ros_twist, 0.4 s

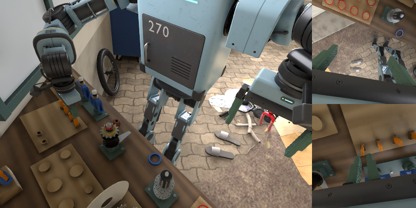R 426 -164 908, 0 0 -100, -17 -99 0, 13. L 307 380 1149, 0 0 -100, 0 -100 0, 110. Base. Camera 626 336 1427, -60 -40 -69, -62 78 8

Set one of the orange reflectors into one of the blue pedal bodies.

right_twist: {linear: {x: 0.009, y: -0.001, z: -0.014}, angular: {x: 0.00, y: 0.00, z: 0.04}}
right_gripper: {position: 0.013}
left_twist: {linear: {x: 0.000, y: 0.000, z: 0.000}, angular: {x: 0.00, y: 0.00, z: 0.00}}
left_gripper: {position: 0.110}
cmd_vel: {linear: {x: 0.000, y: 0.000}, angular: {z: 0.000}}
